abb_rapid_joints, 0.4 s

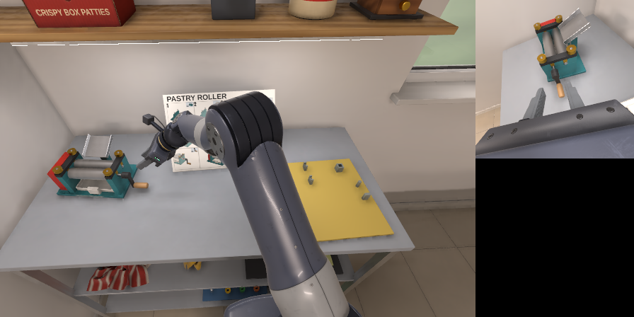R joints -29 51 66 59 47 -92, 558 434 167, 7 75 -65, 100 -9 0, 40. Torso joints 551. Base. Head -3 46. Camera 22 151 718, 69 -3 -72, -5 -100 0
MoveAbsJ [-28.9,51.4,66.4,58.7,46.8,-92.3], vmax, fine, tool0;
g_MoveTo 39.9;
Set_torso [551.4];
Set_base [0.0,0.0,0.0];
Set_head [-2.7,46.0];

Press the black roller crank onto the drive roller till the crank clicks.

MoveAbsJ [-29.6,48.0,62.5,44.2,51.4,-78.0], vmax, fine, tool0;
Set_base [0.0,-0.1,0.0];
